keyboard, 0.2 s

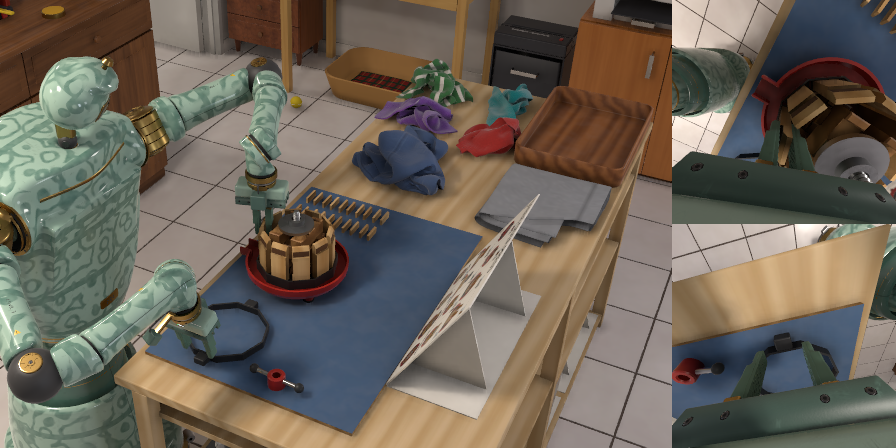R -262 1241 1349, 11 97 23, -89 -1 45, 50. L -150 1170 1661, 0 100 0, 99 0 -15, 13. Base. Camera 1297, 1 57 82, 100 -1 0

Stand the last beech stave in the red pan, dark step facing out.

R> r1 L> f5 x13
